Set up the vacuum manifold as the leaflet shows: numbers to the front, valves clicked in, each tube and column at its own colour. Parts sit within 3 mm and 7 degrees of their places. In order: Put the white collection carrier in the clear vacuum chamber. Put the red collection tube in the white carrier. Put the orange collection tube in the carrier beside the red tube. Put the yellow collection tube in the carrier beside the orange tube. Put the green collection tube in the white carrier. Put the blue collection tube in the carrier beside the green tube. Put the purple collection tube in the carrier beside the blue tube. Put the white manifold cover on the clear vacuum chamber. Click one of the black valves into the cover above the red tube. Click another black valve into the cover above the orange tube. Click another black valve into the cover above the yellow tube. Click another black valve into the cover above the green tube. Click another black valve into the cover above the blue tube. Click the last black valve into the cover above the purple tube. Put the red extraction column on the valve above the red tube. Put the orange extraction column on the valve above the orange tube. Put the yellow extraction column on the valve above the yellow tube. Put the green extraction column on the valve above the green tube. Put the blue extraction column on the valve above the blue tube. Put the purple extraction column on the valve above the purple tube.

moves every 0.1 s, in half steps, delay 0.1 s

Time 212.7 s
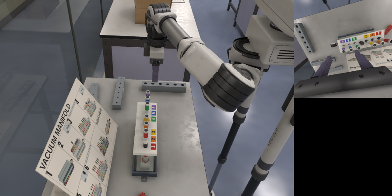C540 R513631443499600500497499400078e550584361

R507492499
hold
hold
hold
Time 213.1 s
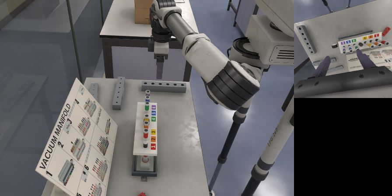C540 R516628443499600499497499400080e552583361

hold
hold
hold
hold
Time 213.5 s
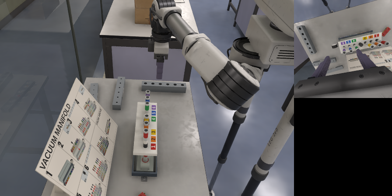C540 R516628443499600499497499400080e552583361

hold
hold
hold
hold
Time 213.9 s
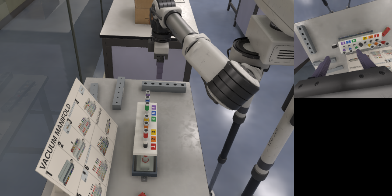C540 R516628443499600499497499400080e552583361

done
